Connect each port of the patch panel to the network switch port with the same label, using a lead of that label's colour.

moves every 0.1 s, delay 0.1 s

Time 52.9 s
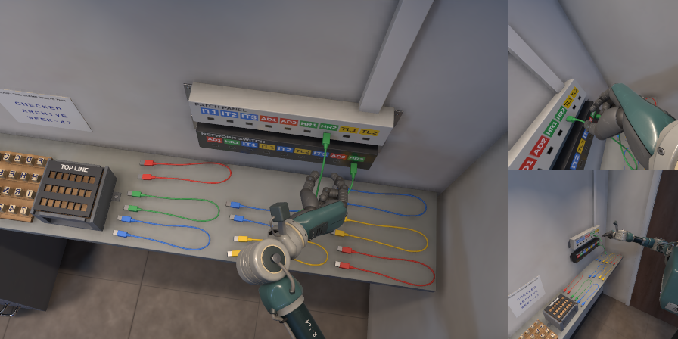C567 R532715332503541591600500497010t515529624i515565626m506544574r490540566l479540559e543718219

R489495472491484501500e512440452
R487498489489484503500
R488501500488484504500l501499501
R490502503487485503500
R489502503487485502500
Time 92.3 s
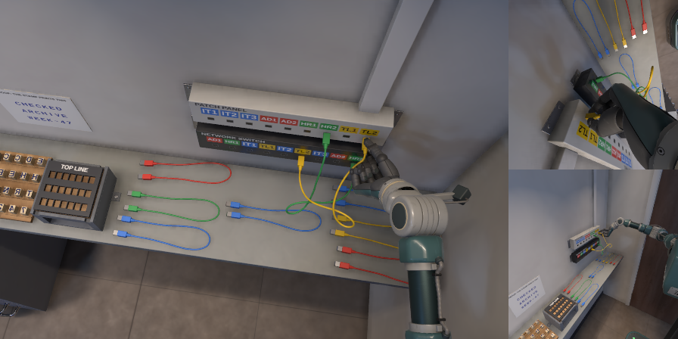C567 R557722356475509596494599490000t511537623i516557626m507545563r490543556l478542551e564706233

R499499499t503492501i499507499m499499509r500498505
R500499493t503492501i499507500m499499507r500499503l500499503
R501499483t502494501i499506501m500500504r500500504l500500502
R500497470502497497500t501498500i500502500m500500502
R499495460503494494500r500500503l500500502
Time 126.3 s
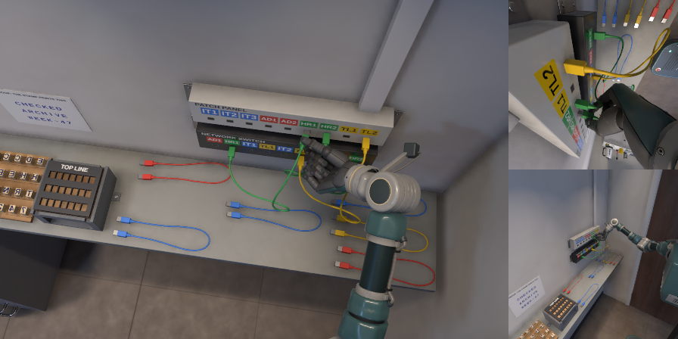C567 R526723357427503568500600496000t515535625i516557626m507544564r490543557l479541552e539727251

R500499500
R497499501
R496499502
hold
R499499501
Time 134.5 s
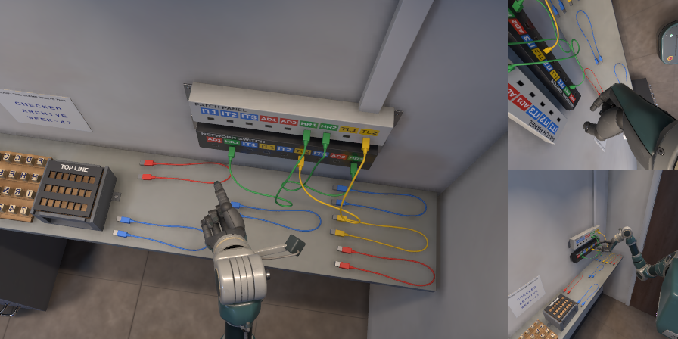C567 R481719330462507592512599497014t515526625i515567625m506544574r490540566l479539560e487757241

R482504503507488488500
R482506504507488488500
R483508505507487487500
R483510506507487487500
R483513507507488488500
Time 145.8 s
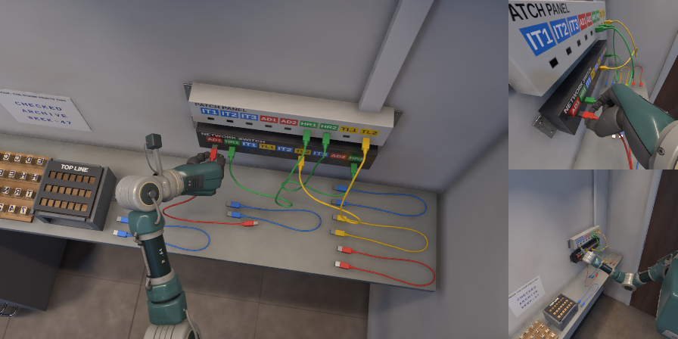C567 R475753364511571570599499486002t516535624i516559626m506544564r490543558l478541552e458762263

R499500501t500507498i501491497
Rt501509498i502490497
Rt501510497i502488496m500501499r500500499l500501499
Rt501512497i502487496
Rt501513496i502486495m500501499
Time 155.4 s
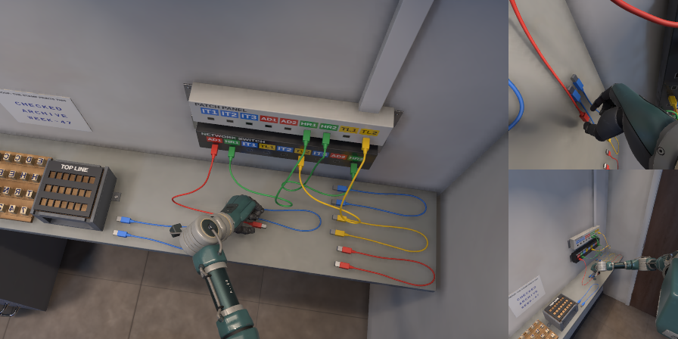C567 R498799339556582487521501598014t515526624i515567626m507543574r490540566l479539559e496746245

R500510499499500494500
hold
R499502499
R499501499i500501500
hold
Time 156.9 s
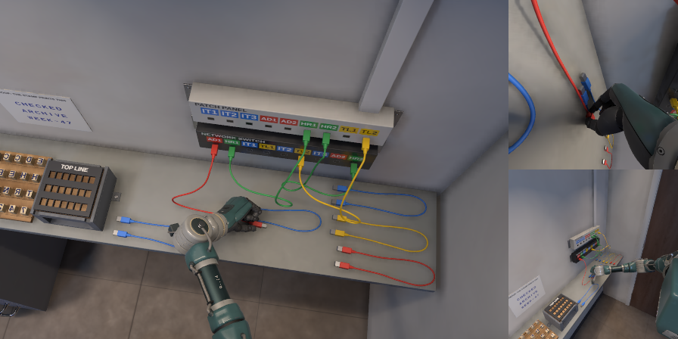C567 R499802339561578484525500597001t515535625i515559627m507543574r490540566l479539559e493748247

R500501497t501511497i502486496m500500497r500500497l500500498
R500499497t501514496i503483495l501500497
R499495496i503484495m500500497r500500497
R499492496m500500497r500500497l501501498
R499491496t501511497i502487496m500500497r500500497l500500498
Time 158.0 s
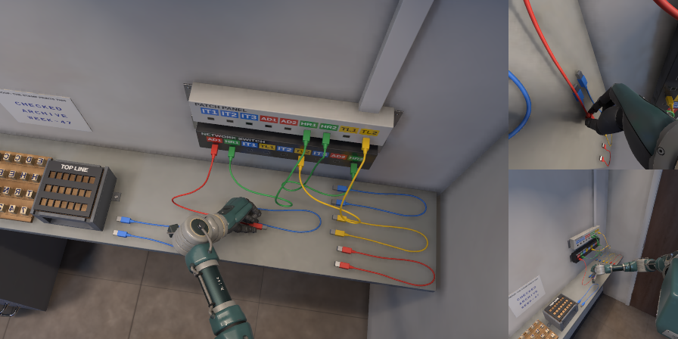C567 R499799338561578484525501597001t514535625i516557627m507544567r490541560l479541554e495747245

R493488458494494495500
R493485448492492495500t501510497l500500501
R492483448491491494500t501511497i501489497e524479471
R493476457490490493500t501512497i501488496m500500499r500500499l500500499
R494468468488489492500t501512496i502486495m500500498r500500498
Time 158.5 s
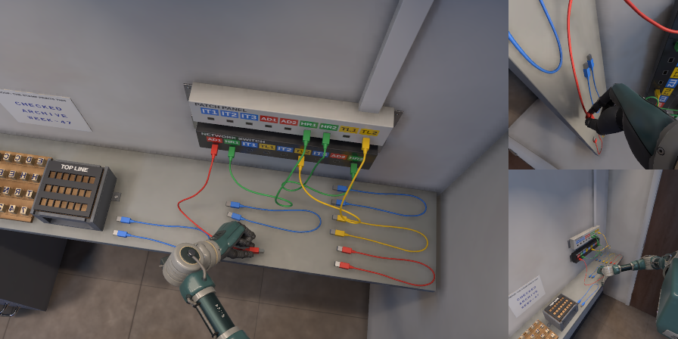C567 R496792315570570483513511599001t514535625i516557627m507544567r490542560l478541554e506739231

R495462481487489492500t502513496i503485495m500500497r500501497l501501498
R497458490487488492500t502515496i503485495m500500497l501501498
R498456496488488491500r500501498l500501498
R499455498488488491500t501513496i501486495
R499456498488489492500t501509497i500489496
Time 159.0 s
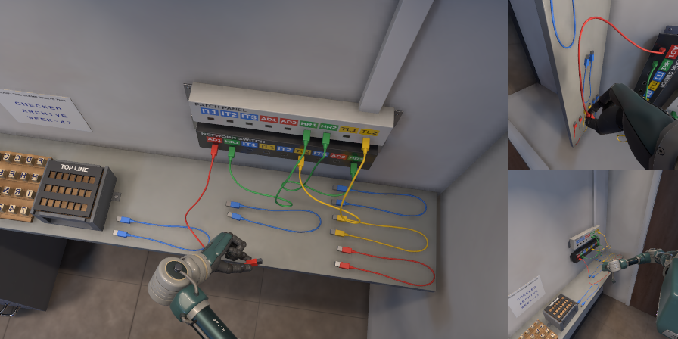C567 R495771308583555486494532595000t514536625i517557627m507544564r490543557l478542551e511729232

R499456497488489492500t501508498i501490497m500500502r500499501l501499502
R498456497488488491500m500500503r500499502
R498456498488488491500r500499503l501499503
R499457498488488491500
R499457498488488492500
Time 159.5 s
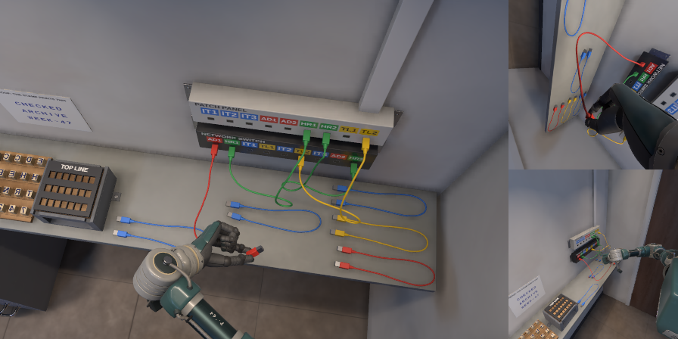C567 R495747308592539495481554582001t514535626i516557627m507544566r490542559l479541554e513721236

R500460500488489492500
R500464503488489491500
R500469507488488491500
R501474511488488491500m500499501
R502480516488488492500
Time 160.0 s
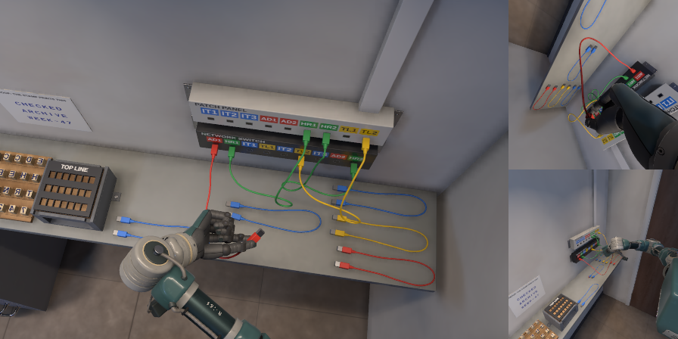C567 R496727311596525509474574563001t514535626i516557627m507544567r490542560l479540554e513715242

R502485520488488492500
R503489523489488491500
R503493526489488491500
R504496529488488492500
R504498532488488492500t501510497i501489497
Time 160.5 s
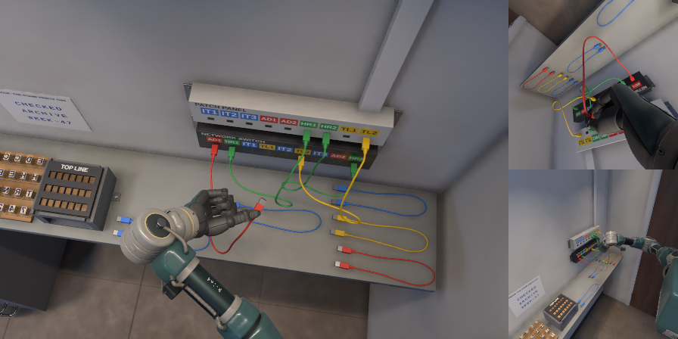C567 R498721324595515526476589539000t514535626i516557627m507543567r490542560l479540554e510712250

R505499535489488492500t501511496i501488496m500501499e493494516
R505500537489488492500t501512496i502487496m500501498r500501499l500500499e493493516
R504501537490489493500t501512496i502486495m500501498r500501498l500501498
R504502537491490493500t502514496i503485495m500500497r500501497
R504503537493492494500l500501498
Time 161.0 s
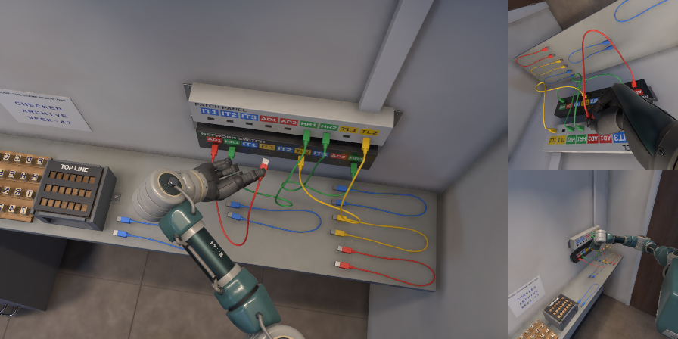C567 R501721345590509543483597515001t514535625i516557627m507545565r490542558l478541553e505710261

R504503534494493495500m500500498r500501498
R502502520496495497500t501514496
hold
Rt501512496i501486495
Rt501509498i500489497
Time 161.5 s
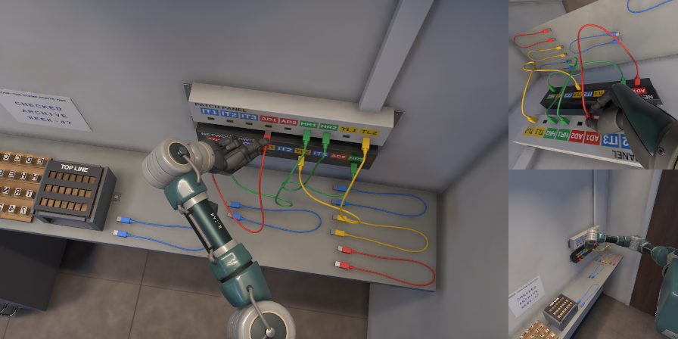C567 R503722357586508550488599506000t514536625i517557627m507545563r490543556l478542551e502709266

Rt501508498i500490497m500500502r500499502l501499501
Rm500500503l501499502
Ri502490497m500499503r500499503
Rm500499502l500499502
hold
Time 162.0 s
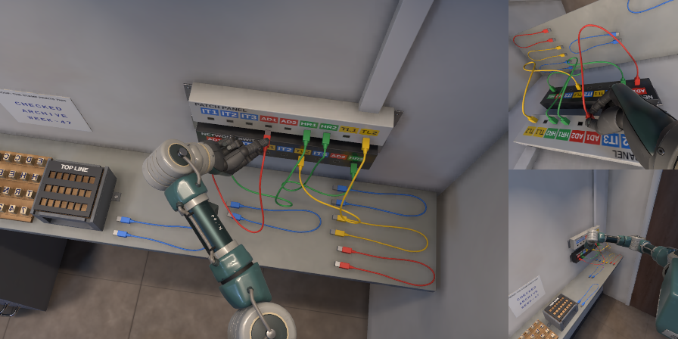C567 R503722356586508550488599506001t514535625i516557627m507544566r490542559l479541553e502709266

R498499502
R496498506498499500500
R495498508498498499500
R497499505
R500500502
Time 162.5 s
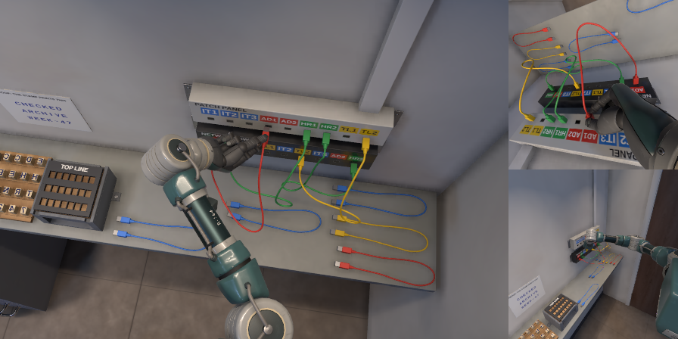C567 R502722359585508551488599504000t514535625i516557627m507544567r490542560l478540554e500709268

R502499500t501509497m500500501
R504500500t501511497i501489496
R505500500i502487496m500501499r500500499l500501499
Rt501512497m500501498r500500498
R498499500t501514496i502486495m500500497l501501498
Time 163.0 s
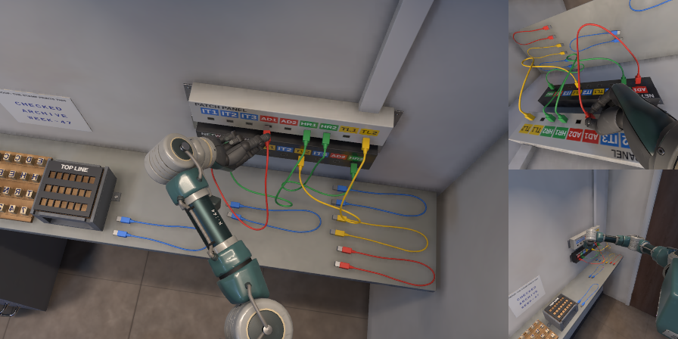C567 R504722359585508551488599504001t515535625i516557627m507544567r490542559l478541554e500709267

R495499501i502485495m500500497r500501498
R493498501l500501498
Ri502485495m500501499r499501498
R499499501m500501499
R502500502
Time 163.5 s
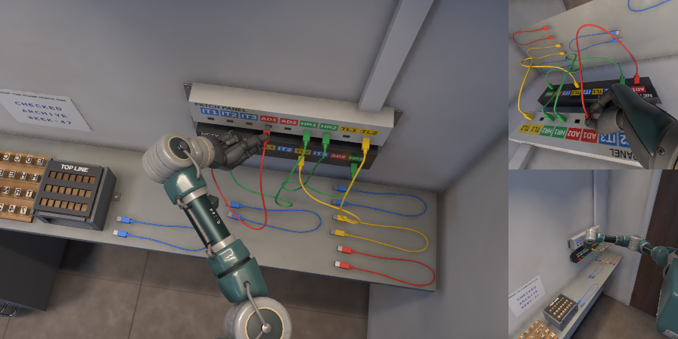C567 R503722359586508551488599504001t516535625i517557627m507545563r490543556l478542551e500709268

hold
R499499502
hold
hold
R498499502
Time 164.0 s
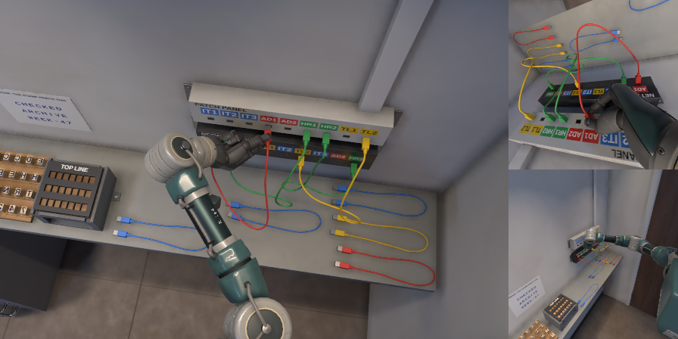C567 R504722360586508551488599504001t516535625i517557627m507545563r489543556l478542551e500709268

hold
R497498501t499515495
R497497501
R497497501
R497497501
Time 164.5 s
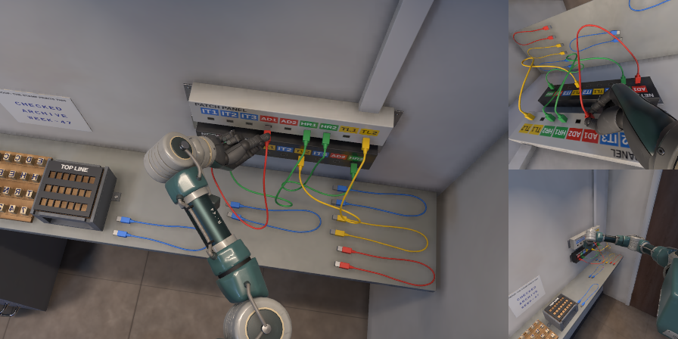C567 R504722360586508551488599504001t516536625i517557627m507545563r489543556l478542551e500709268

R497497502
hold
R498498503
R499499504500499500500
hold
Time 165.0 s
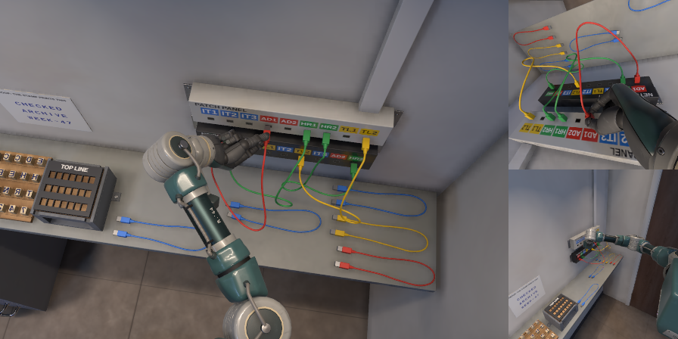C567 R503722360586508551488599504001t516536625i517557627m507545563r489543556l478542551e499709268

R498499504
hold
hold
Rt497514496
hold
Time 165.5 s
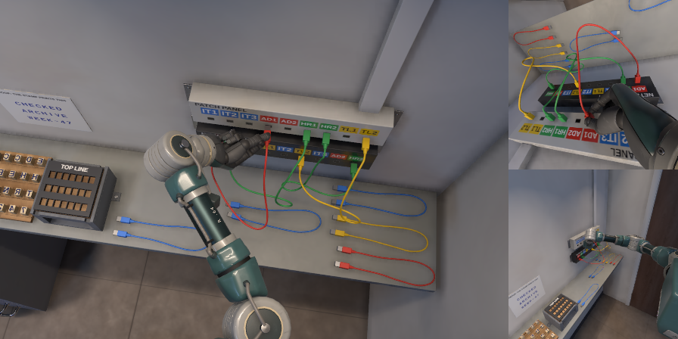C567 R504722360586508551488599503001t516536625i517557627m507545563r489543556l478542551e499709269

hold
Rt501514496
hold
hold
hold
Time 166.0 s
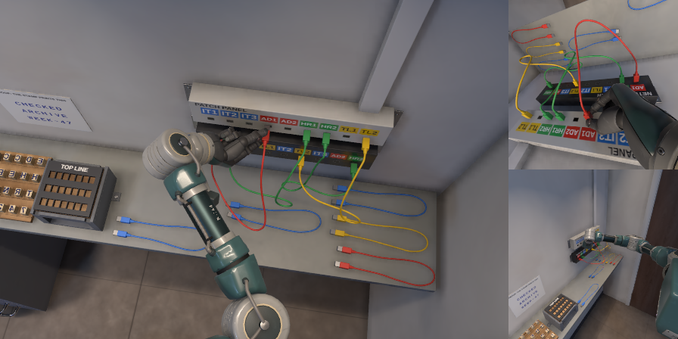C567 R503722361585508552488599504001t513535625i517556627m507545563r489543556l478542551e499709269

Rt503511496i501488496
Rt503509497i501491497m500499502r500499501l501499501
Ri501491497m500499503r500499502l501499502
Rm500499504r500499503l501499503
hold
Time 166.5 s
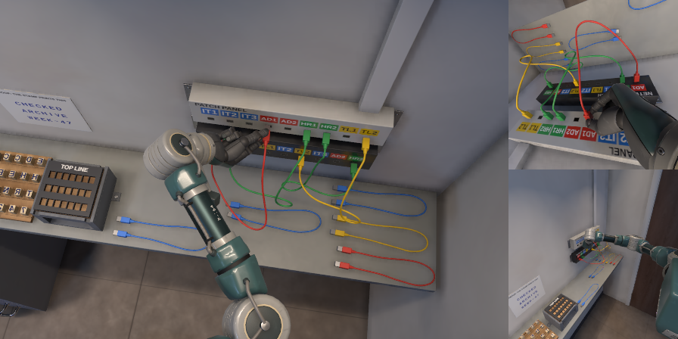C567 R503722361585508552488599504001t513535625i516557627m507544565r490542558l478541552e499709269

hold
hold
hold
hold
hold
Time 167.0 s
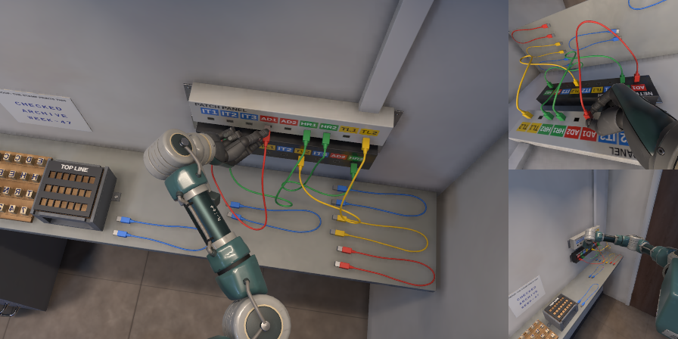C567 R503722361585508552488599504001t514535625i516557627m507544567r490542559l479541554e499709269

R498499498
R498499497499501500500
R499500498495506498500
R499501500492510497500
R498500501494508498500
R498499500498503499500
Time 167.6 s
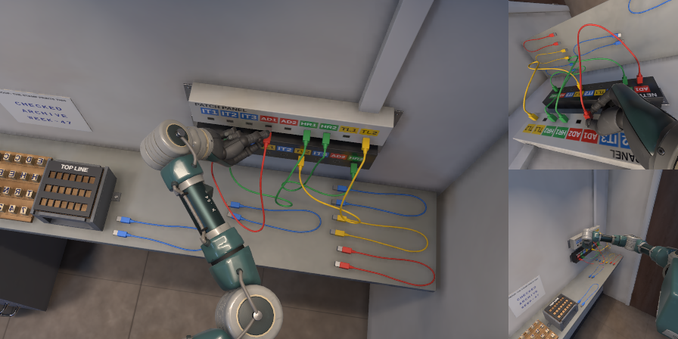C567 R503722361590510542491600497001t514535625i516557627m507544567r490542559l479541554e495708274

hold
hold
hold
hold
hold
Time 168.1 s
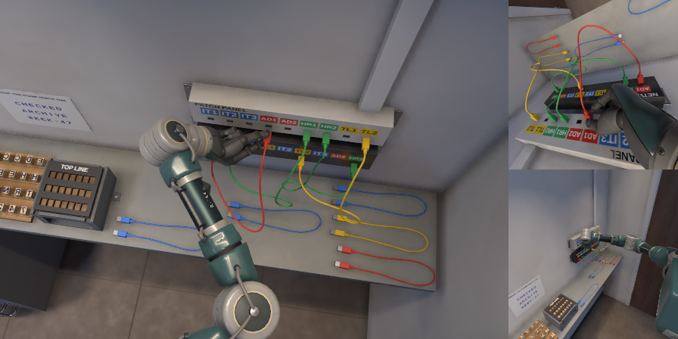C567 R503722361590510542491600497001t514535625i516557627m507544567r490542559l479541554e495708274

hold
Rt503509498m500500501r500500501
hold
hold
hold
hold
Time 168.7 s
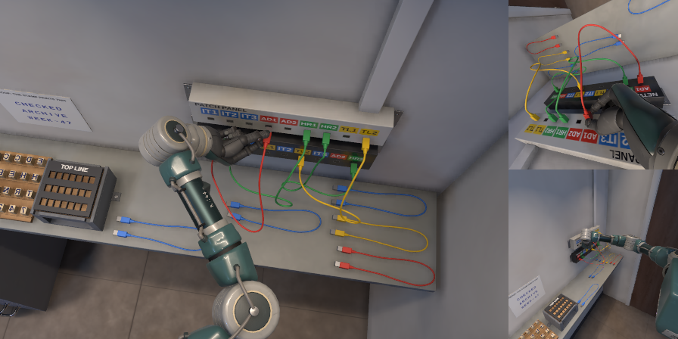C567 R503722361590510542491600497001t515534625i516557627m507544568r490542560l479541554e495708274

hold
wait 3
R498499499t502511497i501490497
R497499500m500500499r500500499
R498499502
R498499502i502489497
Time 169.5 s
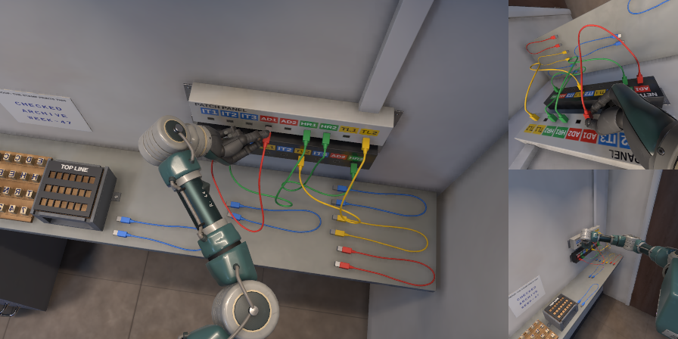C567 R503722361590510542491600497001t515535625i516557627m507544567r490542560l479541554e494707274

R498499502m500500499l500500499
hold
R499499500
R500499501
hold
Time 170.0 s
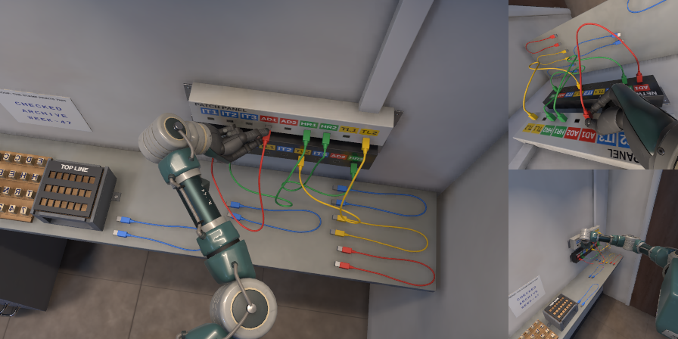C567 R503722362590510542491600497001t515535625i516557627m507544566r490542559l478541553e494707275

Rt501511497i501488496
R499499500t501512497i501487496m500500499r500500499
Rt501514496i502486495m500501498r500501498l500501499
Rt502515496i503484495m500501498r500501498l500501498
Rt502516495i503483494m500501498r500501498
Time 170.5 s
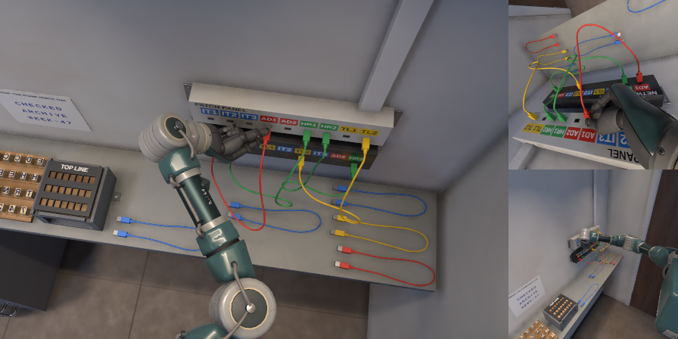C567 R503722362590510542491600497001t515535625i516557627m507545565r490542558l478541552e494707275

Rt502517494i503482493
Rm500500499
hold
Rt502519493i503480492
R499499501500500498500t502521493i503478492
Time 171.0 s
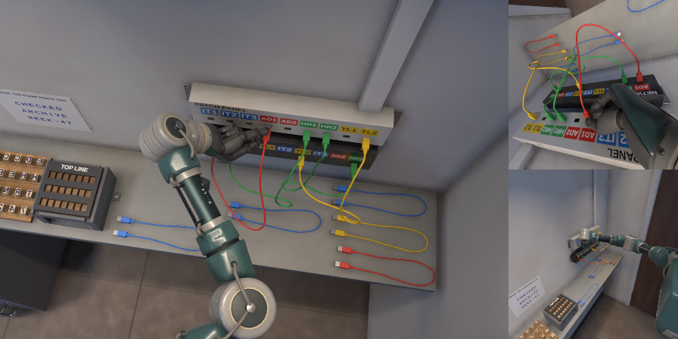C567 R503722363590509542491600497000t515535625i519557627m507545563r490543556l478542551e494707275

R499500502499500496500t501519494i500480493
R499501502t501520493i500479491
R500500503t503521493i504477491
Rt503521492
Ri504478491
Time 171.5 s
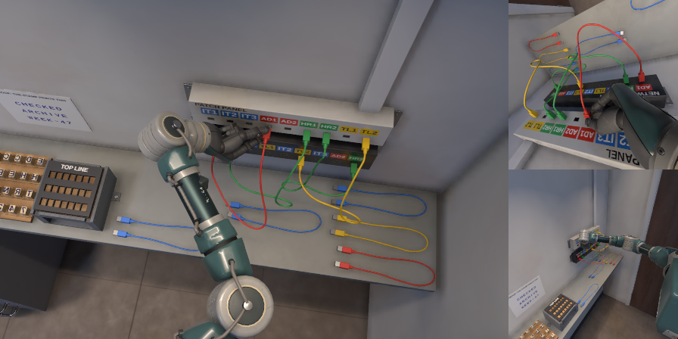C567 R503722363590507542494600496000t515535625i518556627m507545563r490543556l478542551e493707276

hold
hold
hold
hold
R499499500t501511497i501489496
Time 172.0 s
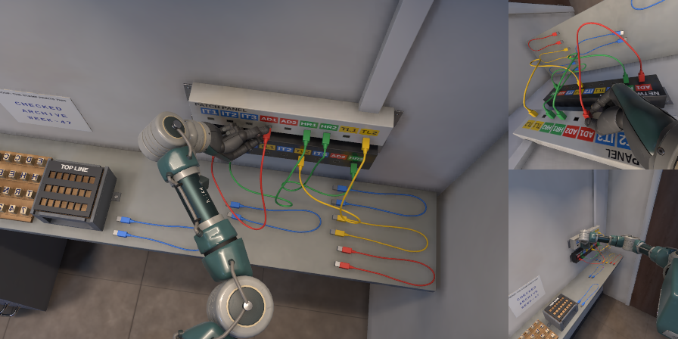C567 R503722363590507542494600496000t516535625i517556627m507545563r490543556l478542551e493707276

R498500500t500501500i501500500
Rt500499500i500501500
R499499499500499500500t500499500i500501500
R500499498500494500500t500498500i499501500
R500499496499488500500t500498500i500502500
R501499493499484500500t500493499i499508499m500499504r500499502l500499502
